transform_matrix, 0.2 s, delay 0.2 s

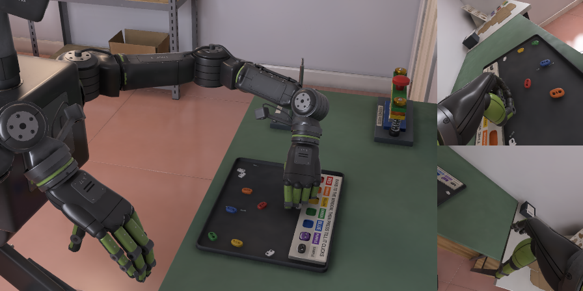R 384 -274 211, 0 0 -100, 100 0 0, 96, tips 15 -12 123, 21 106 124, 4 106 125, -13 107 122, -28 104 102. L 542 197 4, -7 -4 -100, -19 98 -3, 0, tips 17 -40 106, 19 -53 108, 6 -43 69, -10 -41 61, -21 -40 56. Base. Camera 745 -843 789, -28 81 -52, 94 33 0
right matrix: -0.001 1.000 0.004 0.384 1.000 0.001 -0.003 -0.274 -0.003 0.004 -1.000 0.211; gripper: 0.096; thumb: 0.015 -0.012 0.123; index: 0.021 0.106 0.124; middle: 0.004 0.106 0.125; ring: -0.013 0.107 0.122; little: -0.028 0.104 0.102
left matrix: -0.978 -0.194 -0.073 0.542 -0.192 0.981 -0.040 0.197 0.079 -0.025 -0.997 0.004; gripper: 0.000; thumb: 0.017 -0.040 0.106; index: 0.019 -0.053 0.108; middle: 0.006 -0.043 0.069; ring: -0.010 -0.041 0.061; little: -0.021 -0.040 0.056
base: 0.000 0.000 0.000

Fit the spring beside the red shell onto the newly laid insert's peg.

right matrix: -0.001 1.000 0.005 0.384 1.000 0.001 -0.002 -0.274 -0.002 0.005 -1.000 0.211
left matrix: -0.978 -0.195 -0.072 0.544 -0.192 0.981 -0.041 0.197 0.079 -0.027 -0.997 0.001; thumb: 0.018 -0.043 0.105; index: 0.019 -0.050 0.107
